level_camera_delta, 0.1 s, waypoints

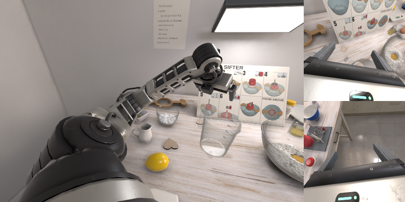R 520 209 -249, 70 71 6, 8 0 -100, 110. L 250 210 454, 50 71 50, 70 0 -71, 110. Base. Head 63 29. Camera 417, 0 48 88, 100 0 0

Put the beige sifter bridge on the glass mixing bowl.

R499500500500499500500 L495505505501501500460 B500500499 E498500
